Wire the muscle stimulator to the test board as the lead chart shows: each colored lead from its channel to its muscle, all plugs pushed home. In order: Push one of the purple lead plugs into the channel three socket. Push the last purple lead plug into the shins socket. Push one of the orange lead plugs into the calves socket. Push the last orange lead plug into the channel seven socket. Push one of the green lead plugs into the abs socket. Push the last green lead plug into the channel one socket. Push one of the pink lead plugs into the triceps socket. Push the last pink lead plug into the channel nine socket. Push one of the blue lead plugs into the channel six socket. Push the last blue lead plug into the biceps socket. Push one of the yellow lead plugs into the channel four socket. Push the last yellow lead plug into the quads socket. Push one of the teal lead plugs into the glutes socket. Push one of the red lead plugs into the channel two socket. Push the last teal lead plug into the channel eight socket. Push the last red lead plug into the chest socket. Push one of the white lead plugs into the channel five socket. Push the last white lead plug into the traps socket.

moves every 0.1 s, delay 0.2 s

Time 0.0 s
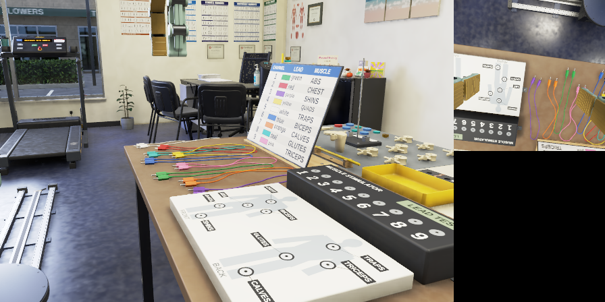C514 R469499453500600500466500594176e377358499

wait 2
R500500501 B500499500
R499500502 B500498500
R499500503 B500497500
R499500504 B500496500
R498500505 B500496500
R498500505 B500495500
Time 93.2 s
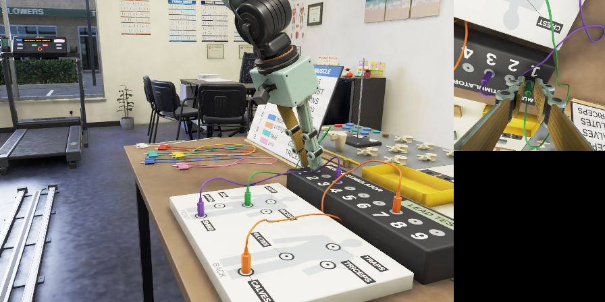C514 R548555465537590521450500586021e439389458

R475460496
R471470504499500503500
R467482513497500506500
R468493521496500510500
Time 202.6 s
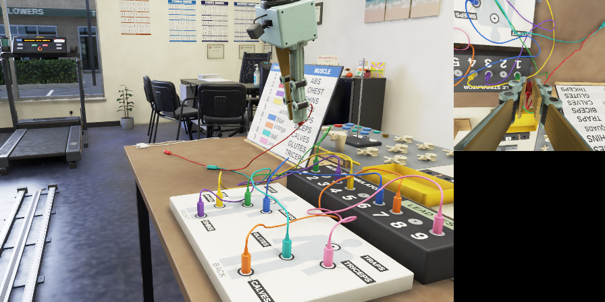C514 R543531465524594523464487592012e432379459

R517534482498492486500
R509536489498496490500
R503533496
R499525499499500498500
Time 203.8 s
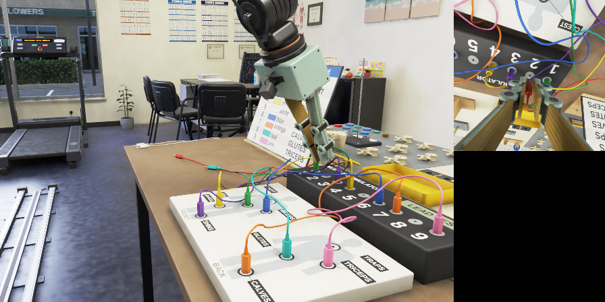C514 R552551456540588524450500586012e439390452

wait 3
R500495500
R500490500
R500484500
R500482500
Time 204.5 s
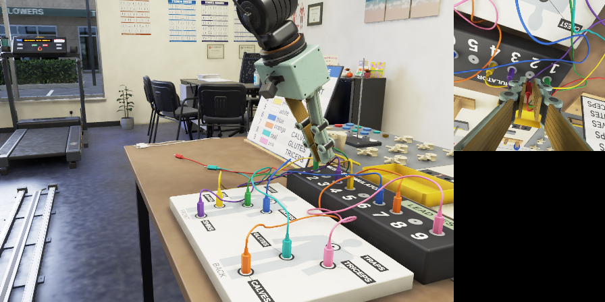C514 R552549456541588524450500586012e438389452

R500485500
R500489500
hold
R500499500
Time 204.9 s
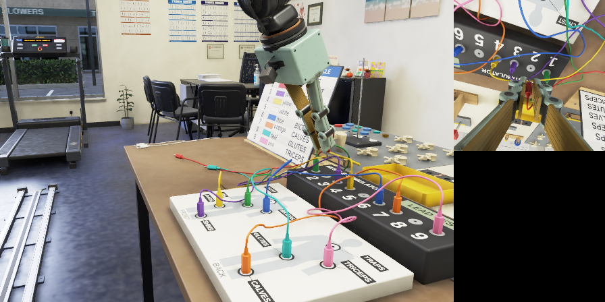C514 R553543456541588524450500586012e436386452

hold
hold
R502496502
R506493504
R511496506
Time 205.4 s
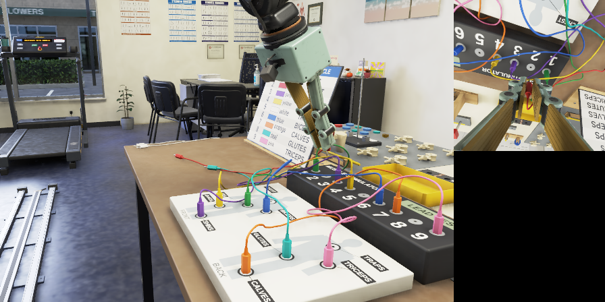C514 R553543456540588524450500586012e436385452

R515504508
R512514506
R505520503
R501522500
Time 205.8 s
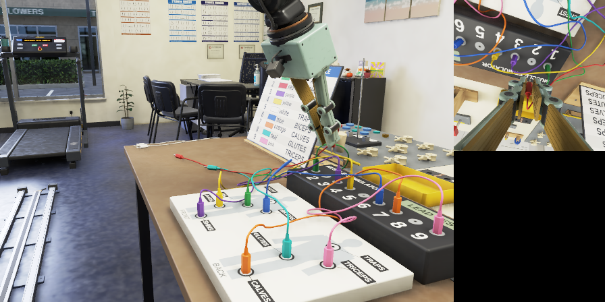C514 R557543459539589524449499586012e439389454

R499524499
R493518496
R487511493
R486505493
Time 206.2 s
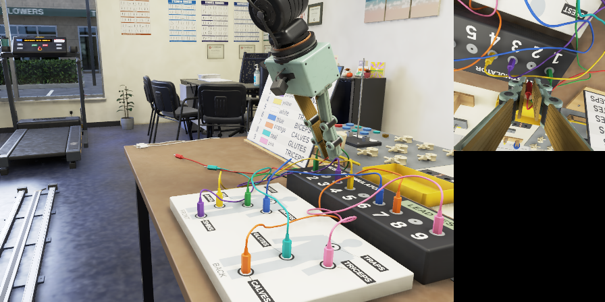C514 R558552459540588524450500586012e441394453

R491502495
R495500498
hold
hold
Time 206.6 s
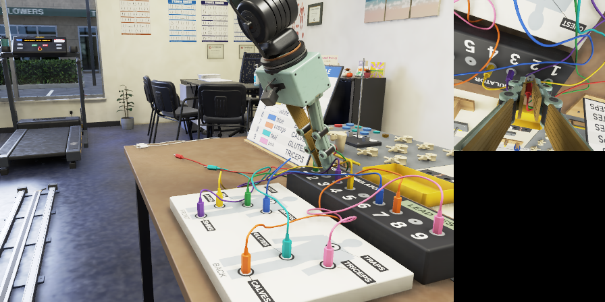C514 R553554456541588524450500586012e440392451

hold
R500501500
R500503500
R500504500
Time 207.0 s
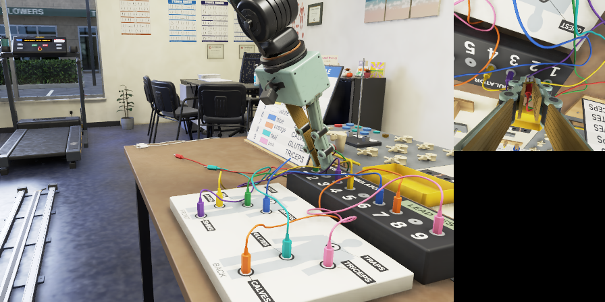C514 R553554456540588524450500586012e440392452

R500504500
R500504500
R500505500
hold
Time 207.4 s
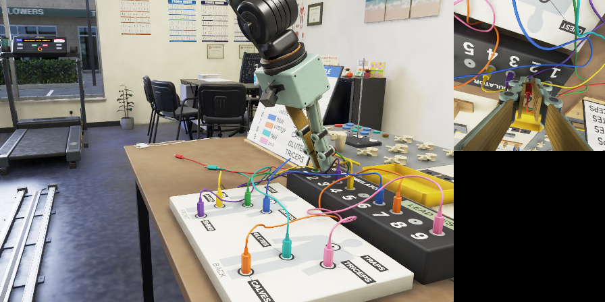C514 R553555456540588524450500586012e441393451

hold
hold
R500505500
R500508500
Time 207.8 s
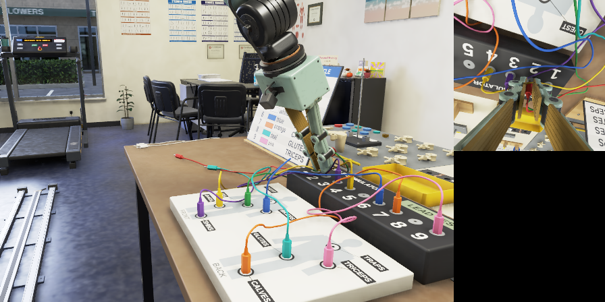C514 R553556456541588524450500586012e441394451

R499510500
R499510500
R499511500
R499512500
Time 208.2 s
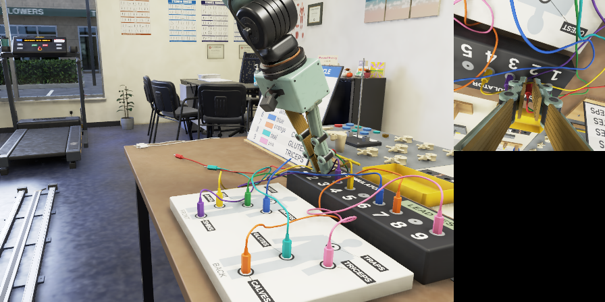C514 R553557456541588524450500586012e442395451

hold
hold
R500503500
R500499500
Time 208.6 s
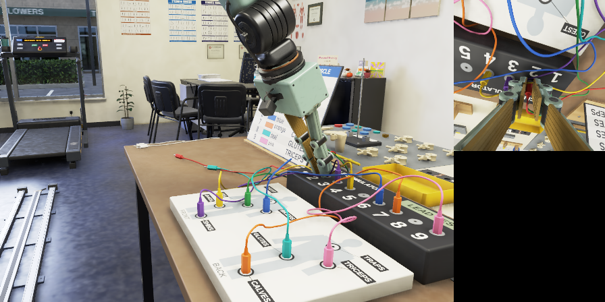C514 R553559456542588524450500586012e442395451

R500498500
hold
hold
R500500500
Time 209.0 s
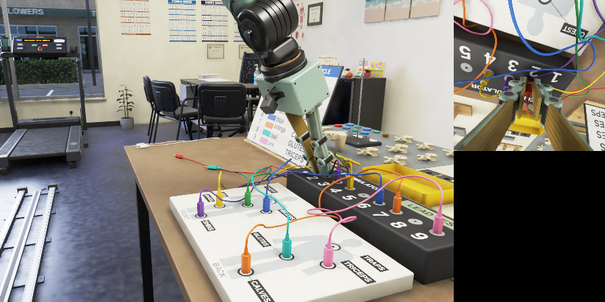C514 R553559456540588524450500586012e442395451

hold
R500500500500500500500
hold
R500500500500500501510
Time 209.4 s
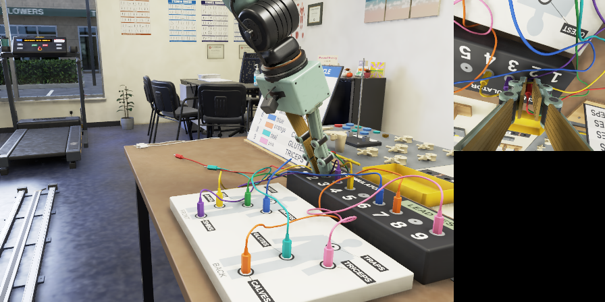C514 R553559456540588524450500586012e442395451

R500499500500500499508
hold
hold
R500500500
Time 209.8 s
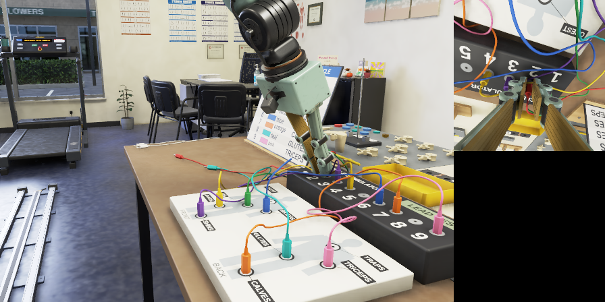C514 R553558456541588524450500586019e442395451

hold
R499498499
R496492498
R492482495
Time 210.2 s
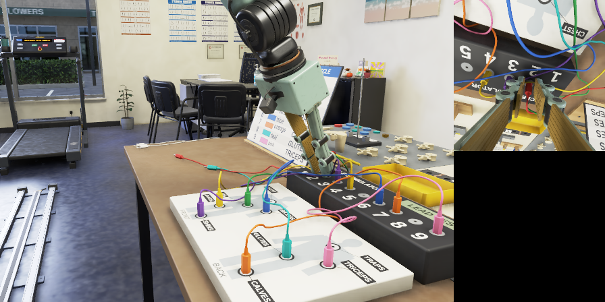C514 R553558456541588524450500586021e442395451

R487470492
R482464491
R479462492
R478467498
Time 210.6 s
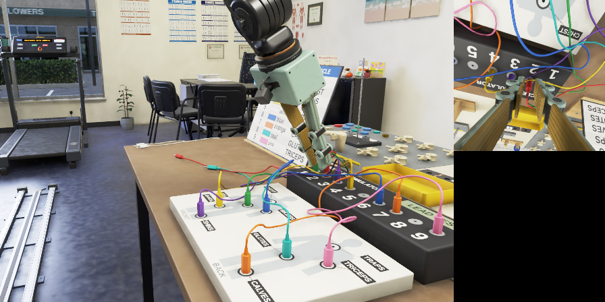C514 R549549454541588524450500587021e435385450

R477477507500500503500
R476487515500501506500
R479496519500503510500
R482499519499504513500
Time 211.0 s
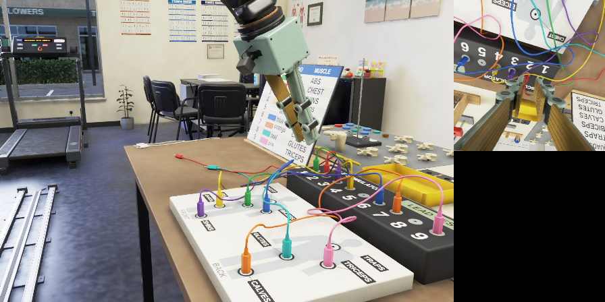C514 R539537454541588523451500587021e427374452

R484502520499505516500
R484504522498506518500
R484505523498507519500
R484507524498507520500
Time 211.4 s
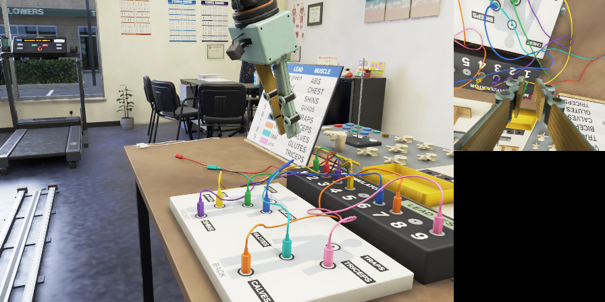C514 R532537462527594521457492590021e428374459

R484508524498508520500
R484509524498508520500
R484509524498507520500
R485510524498507520500
